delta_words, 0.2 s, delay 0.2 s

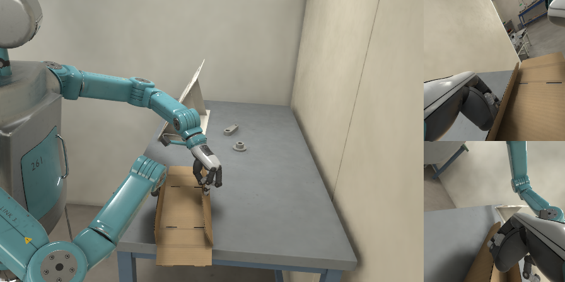R -126 564 857, 18 93 33, -19 -30 94, 0, tips 21 44 80, 17 49 125, 6 44 74. L 15 563 865, 2 97 -23, -76 16 63, 0, tips 21 -44 80, 18 -46 124, 6 -44 74. Base. Camera 618, 2 42 91, 100 -5 0

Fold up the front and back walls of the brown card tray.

R right 24 down 7 near 4 tipright 3t500500500i499501500m500500500 L left 25 down 8 near 6 cw 1 tipleft 3t500499500i500504498m500500500
